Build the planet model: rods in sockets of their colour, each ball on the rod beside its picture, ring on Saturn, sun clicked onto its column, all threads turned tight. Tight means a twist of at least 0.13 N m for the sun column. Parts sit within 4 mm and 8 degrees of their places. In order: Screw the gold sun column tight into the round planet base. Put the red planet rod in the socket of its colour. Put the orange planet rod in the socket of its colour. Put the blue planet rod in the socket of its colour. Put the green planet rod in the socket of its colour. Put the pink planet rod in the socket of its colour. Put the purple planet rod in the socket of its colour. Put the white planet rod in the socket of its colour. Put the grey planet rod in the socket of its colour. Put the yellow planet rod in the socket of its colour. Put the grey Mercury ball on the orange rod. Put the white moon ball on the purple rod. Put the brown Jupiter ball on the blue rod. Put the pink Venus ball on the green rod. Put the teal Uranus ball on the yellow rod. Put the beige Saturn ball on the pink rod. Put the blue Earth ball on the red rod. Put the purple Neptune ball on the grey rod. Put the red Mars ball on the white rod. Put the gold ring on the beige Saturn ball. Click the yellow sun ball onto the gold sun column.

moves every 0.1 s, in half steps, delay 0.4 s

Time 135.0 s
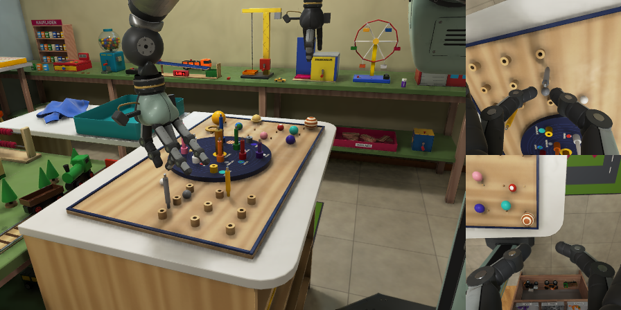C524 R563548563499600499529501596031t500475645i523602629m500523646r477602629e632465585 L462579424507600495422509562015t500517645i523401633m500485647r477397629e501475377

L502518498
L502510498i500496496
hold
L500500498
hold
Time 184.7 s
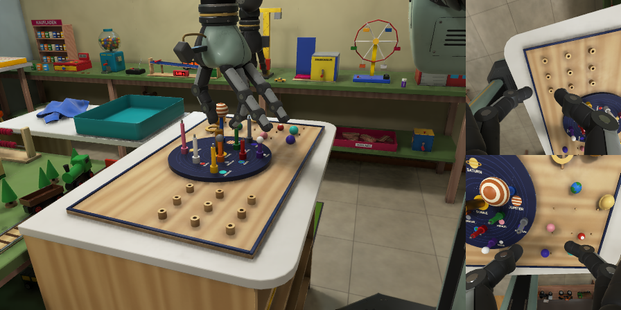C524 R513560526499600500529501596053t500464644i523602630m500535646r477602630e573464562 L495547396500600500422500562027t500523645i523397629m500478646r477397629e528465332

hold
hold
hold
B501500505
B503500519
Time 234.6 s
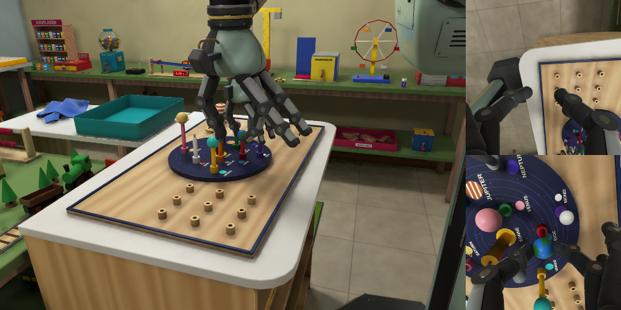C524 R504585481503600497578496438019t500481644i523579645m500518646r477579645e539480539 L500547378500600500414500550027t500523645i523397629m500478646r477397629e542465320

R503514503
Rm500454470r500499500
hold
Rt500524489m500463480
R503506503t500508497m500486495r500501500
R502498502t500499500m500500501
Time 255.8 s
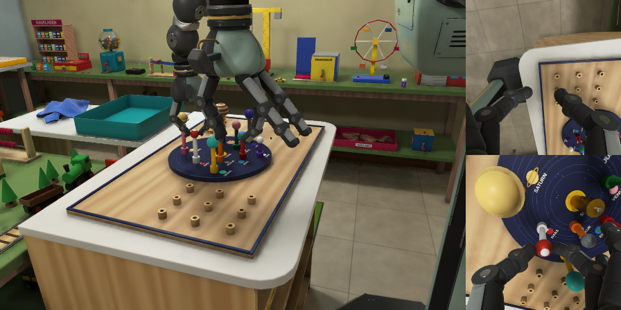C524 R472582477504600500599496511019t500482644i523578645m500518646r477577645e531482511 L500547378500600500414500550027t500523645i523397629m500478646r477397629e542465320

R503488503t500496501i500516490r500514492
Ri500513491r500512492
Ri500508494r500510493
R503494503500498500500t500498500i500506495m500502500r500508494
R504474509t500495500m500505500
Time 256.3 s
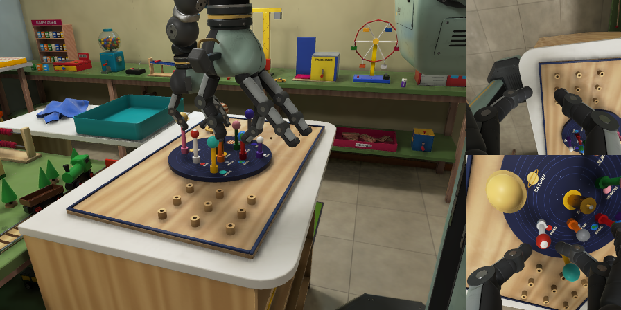C524 R472577477504600500599496511030t500476645i523591638m500523646r477589639e532478512 L500547378500600500414500550027t500523645i523397629m500478646r477397629e542465320

R506454522500498500500t500491500m500508500
R508448549498494500500t500489500m500511500r500501499
R510452578498492500500t500488500m500512500
R512466597500492500500t500490500m500510500
R515482601500492500500t500493500
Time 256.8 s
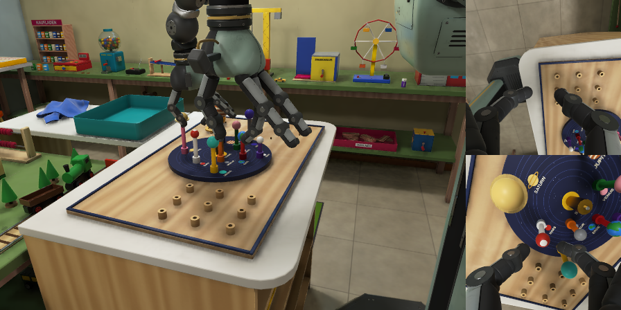C524 R472574478504600500599496512036t500472645i523602630m500526647r477602630e532477512 L500547378500600500414500550027t500523645i523397629m500478646r477397629e542465320

R513492601500490502500
R513500601500490502500
R514504599500490500500
R514510599500492500500
R513518601500492500500
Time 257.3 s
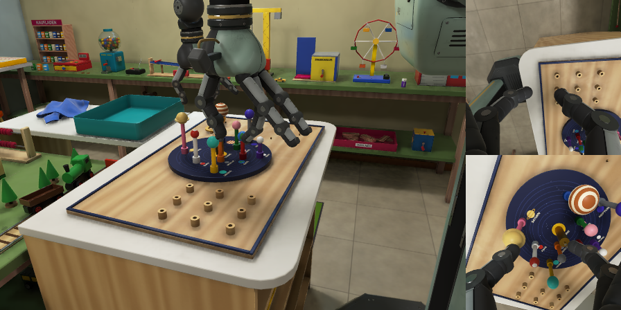C524 R474565500503600499598497519063t500459645i523602629m500540647r477601630e537468528 L500547379500600500414500550027t500523645i523397629m500478646r477397629e542465320

R512526597502492500500
R511538590502492502500e512532537
R511550584500492502500e510552539
R511566574500492500500e504564529
R508576559500492500500e500564518
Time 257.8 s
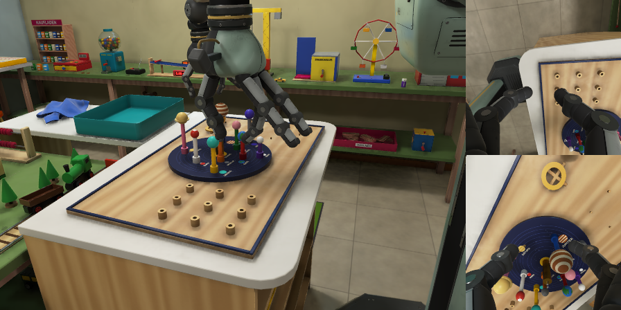C524 R477568527503600499596498528064t500458645i523602629m500540647r477601630e544468543 L500547378500600500414500550027t500523645i523397629m500478646r477397629e542465320

R506582540500494502500e495564505
R505578524502496502500
R504562511
R503542505500498500500
R502522502
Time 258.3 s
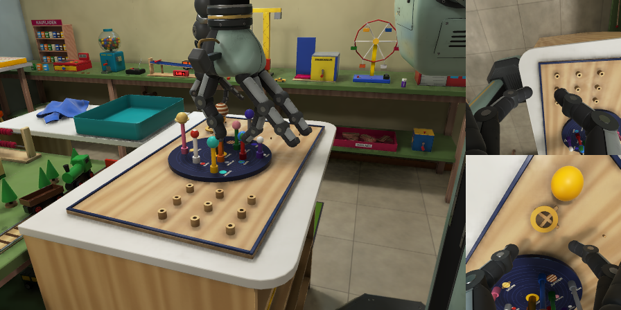C524 R479583546502600500594498535064t500458645i523602629m500540647r477601630e547481553 L500547379500600500414500550027t500523645i523397629m500478646r477397629e542465320

hold
hold
hold
hold
hold
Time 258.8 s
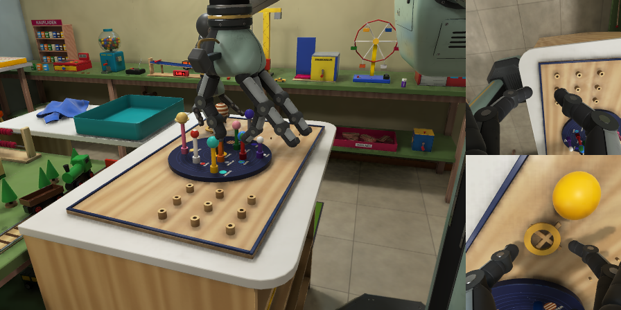C524 R479598550502600500593498537064t500458645i523602629m500540647r477601630e545491552 L500547378500600500414500550027t500523645i523397629m500478646r477397629e542466320

R502498498
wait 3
R504506501
R504516501
R502524500
R502524500e495532493
R504518501e498528498 Le493496505
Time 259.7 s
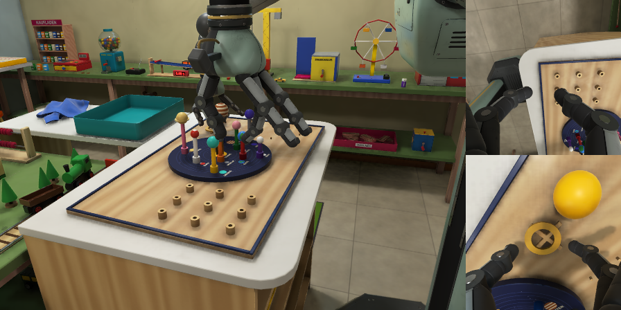C524 R479598550502600500593498537064t500458645i523602629m500540647r477601630e545491552 L500547378500600500414500550027t500523645i523397629m500478646r477397629e542466320

R504510501
hold
hold
hold
hold
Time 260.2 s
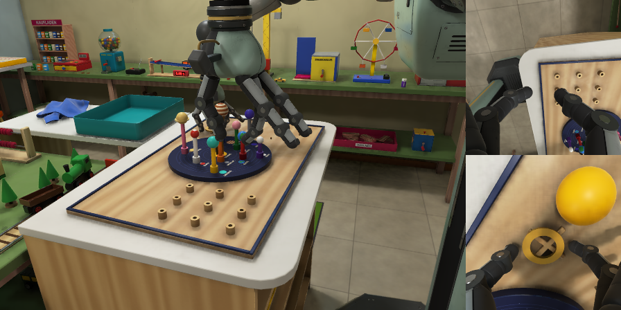C524 R479604550502600500593498537064t500458645i523602629m500540647r477601630e545496551 L500547378500600500414500550027t500523645i523397629m500478646r477397629e542466320

Rt500502500m500498500
Rt500505500m500495500
hold
Rt500505500m500495500
Rt500505500m500495500
Rt500505500m500495500
Rt500501500m500499500
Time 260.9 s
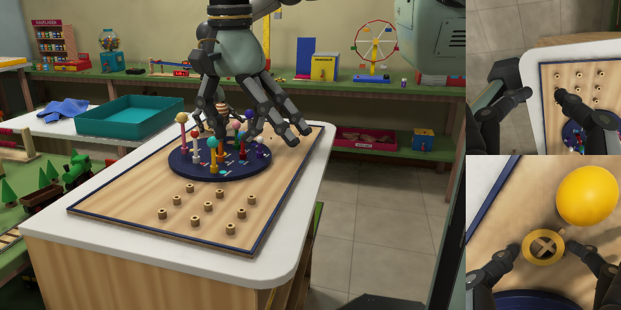C524 R479604550502600500593498537062t500459645i523602629m500539647r477601630e545496551 L500547378500600500414500550027t500523645i523397629m500478646r477397629e542465320

Rt500503499i500499501m500494499r500501499
Rt500506499i500495504m500489498r500498502
Rt500509498i500494505m500486497r500494505
R502494500i500494505r500492506
R503474497500502502500t500510498i500494505m500486497r500492506
R500448490500506502500i500493505r500494505
R494428470500510500500i500493505r500493504
R487422448500516500500i500493504
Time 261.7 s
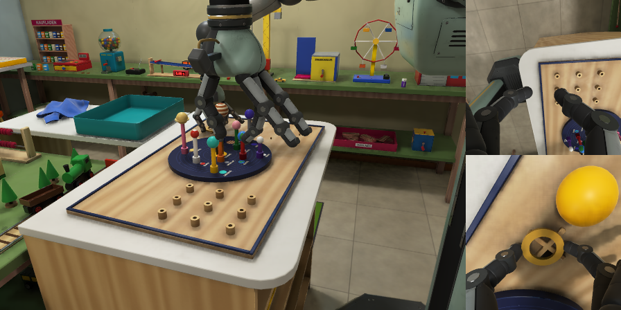C524 R479604550502600500593498537051t500465645i523598633m500533646r477598633e545496551 L500547378500600500414500550027t500523645i523397629m500478646r477397629e542465320

R480424432500520500500i500493504r500498501
R479430424500520498500i500493504r500503498
R480436420500520498500i500493504
R479438418500522500500i500493504e473466443
R478444420500522500500e473464435
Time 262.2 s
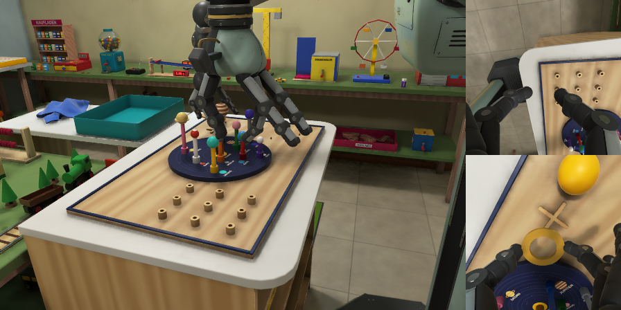C524 R477590543501600500596499529050t500465645i523590639m500533646r477586642e545488552 L500547379500600500414500550027t500523645i523397629m500478646r477397629e542465320

R477444417498522500500e473466427
R477446415498522500500e475472423
R475448415500522500500e479470416
R478456422500520500500e481482416
R481462426500518500500e485486417
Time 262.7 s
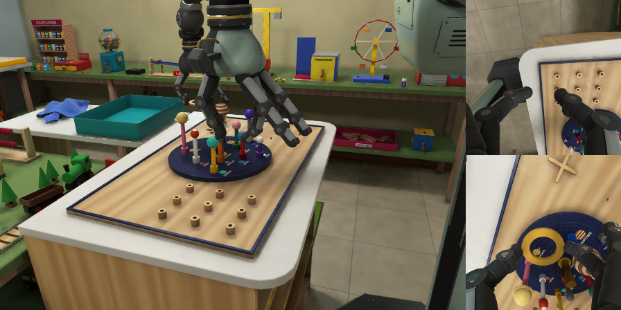C524 R470572519502600499600498508050t500465645i523579645m500533646r477586642e539479539 L500547378500600500414500550027t500523645i523397629m500478646r477397629e542465320

R485480444500514500500e488498430
R491496463500510500500
R497508483498506500500
R503510497
R503506503500500502500
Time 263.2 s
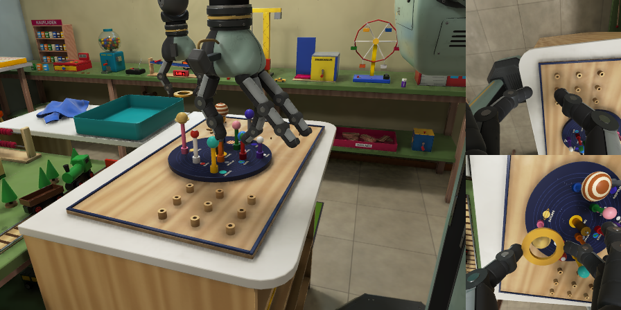C524 R463560497502600499599498489050t500465645i523579645m500533646r477586642e534472518 L500547378500600500414500550027t500523645i523397629m500478646r477397629e542465320

R505502503
hold
hold
hold
hold
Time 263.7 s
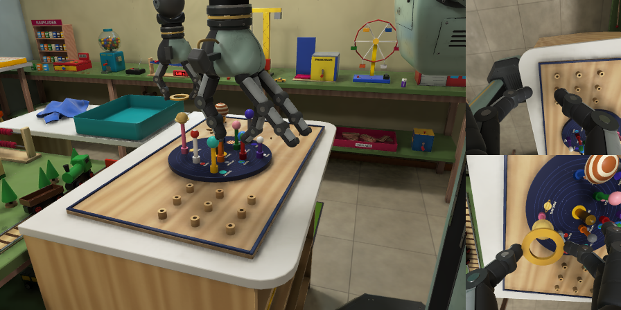C524 R462562493502600498599498485050t500465645i523579645m500533646r477586642e533473513 L500547379500600500414500550027t500523645i523397629m500478646r477397629e542465320

hold
hold
hold
R505500503
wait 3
R504538501
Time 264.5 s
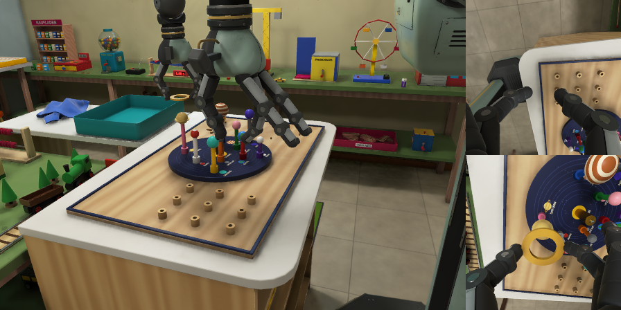C524 R462562493502600498599498485050t500465645i523579645m500533646r477586642e533473513 L500547378500600500414500550027t500523645i523397629m500478646r477397629e542465320

R504572499
R504566501
R503534503
R504516501
R506508499
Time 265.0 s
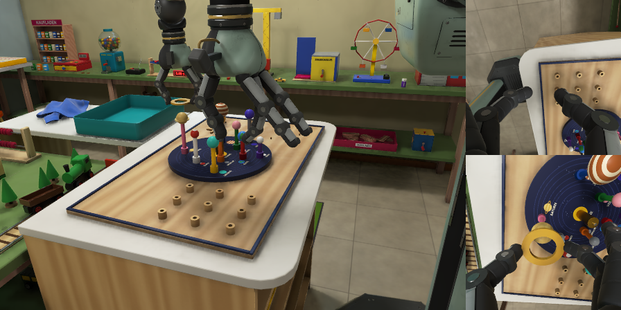C524 R463568493502600498599498485050t500465645i523579645m500533646r477586642e533475514 L500547378500600500414500550027t500523645i523397629m500478646r477397629e542465320

R504504501
R503504503
hold
hold
hold
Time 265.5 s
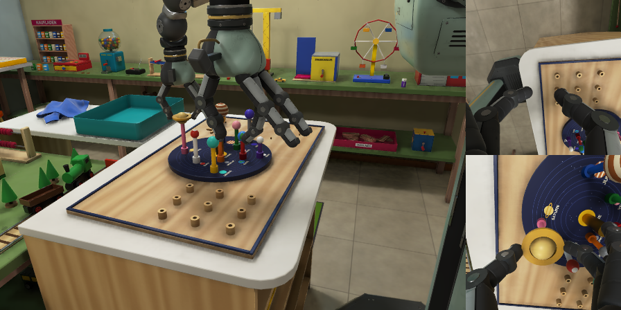C524 R462576493502600498599498485050t500465645i523579645m500533646r477587642e532481514 L500547378500600500414500550027t500523645i523397629m500478646r477397629e542465320

Rt500507499m500489498r500502499
Rt500502500m500496500r500501500
R504498501t500499500m500501500
hold
Rt500499500m500501500
Rt500499500
Rt500497500i500502499m500503500
Rt500493500i500509495m500507500r500507495
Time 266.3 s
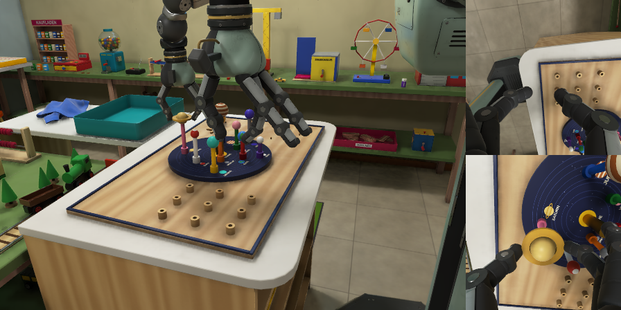C524 R462576493502600498599498485052t500464645i523579645m500534647r477587641e531482514 L500547378500600500414500550027t500523645i523397629m500478646r477397629e542465320

Rt500492500i500514492m500508500r500506496
Rt500494500i500517489m500506500r500511492
Ri500513491r500508494
Ri500511492m500501500r500511491
R504496501i500507494r500509492
R504486501r500509493
R504472501i500502498r500507494
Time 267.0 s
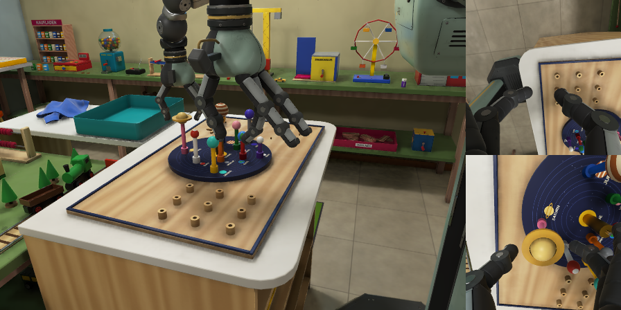C524 R462576493502600498599498485068t500457645i523591638m500542647r477590639e531482513 L500547378500600500414500550027t500523645i523397629m500478646r477397629e542465320

R505458503r500504496
R508454510i500501499r500502498
R516466540
R526484577
R532502599
